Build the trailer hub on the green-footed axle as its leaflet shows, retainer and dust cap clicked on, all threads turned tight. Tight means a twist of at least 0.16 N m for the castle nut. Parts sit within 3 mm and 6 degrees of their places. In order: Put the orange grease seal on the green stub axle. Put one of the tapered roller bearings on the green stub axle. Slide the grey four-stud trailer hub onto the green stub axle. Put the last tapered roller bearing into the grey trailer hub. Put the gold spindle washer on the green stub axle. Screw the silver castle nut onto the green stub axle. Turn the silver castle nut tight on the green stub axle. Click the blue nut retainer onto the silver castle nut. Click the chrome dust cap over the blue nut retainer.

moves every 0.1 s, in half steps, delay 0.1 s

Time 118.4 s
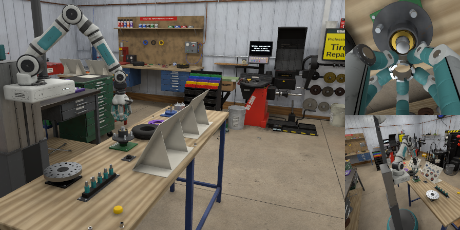C515 R422617672500600500401500515028t500478646i523492646m513518647r488517646l480494646e364471661

hold
hold
R499508497
R502520494
R506532492
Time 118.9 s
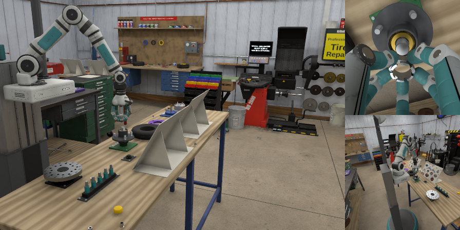C515 R423619672500600500401500515028t500478646i523493646m513518647r488517646l480493646e366473661

R504538491
R500532494
R499522497
R496516498
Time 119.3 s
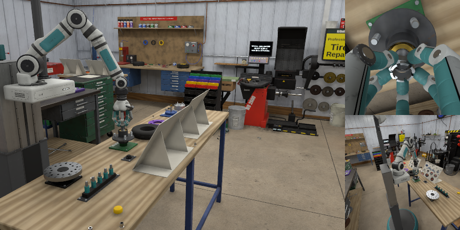C515 R424627671500600500401500515028t500478646i523493646m513518647r488517646l480493646e371477661

R496516498
R498514499
R498512499
R498506499
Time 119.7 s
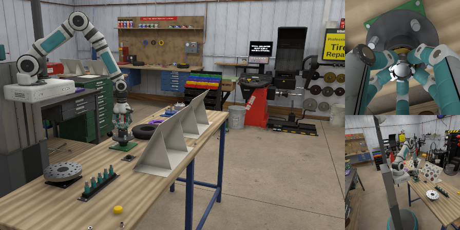C515 R424630671500600500401500515028t500478646i523493646m513518647r488517646l480493646e373480661

hold
hold
R498500499500508500500
R498500499500518500500
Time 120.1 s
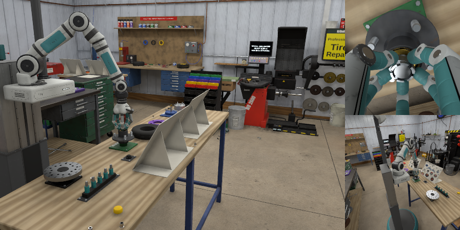C515 R424630671500600500402500518028t500478646i523493646m514518647r488517646l480494646e373480662

R498500499501534498500
R498500499501552498500
R498500499500574500500t501513494m491481489r508487492l515503493
R498500499500594500500
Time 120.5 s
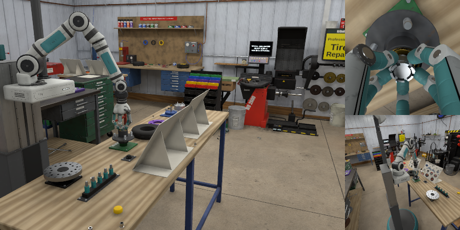C515 R424630671500600500415500552028t500478646i523493646m514518647r488517646l480494646e373480662

R498500499500604500500
R498500499500606500500
R498500499500608500500
R498500499500608500500
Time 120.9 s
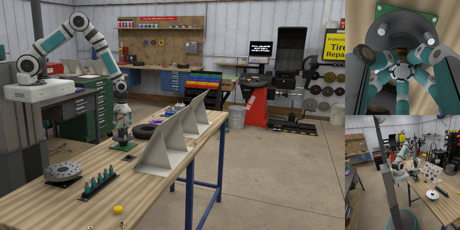C515 R424630671500600500476500597028t500478646i523493646m514518647r488517646l480494646e373480662

R498500499501608498500
R496500498501608498500
R496500498500608500500
R498500499500608500500
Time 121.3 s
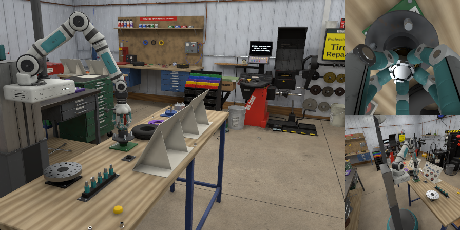C515 R424630671500600500553500585028t500477646i523493646m513518647r488517646l480493647e373480662

R496500498500606500500
R496500498500606500500
R496500498500608500500
R496500498500606500500
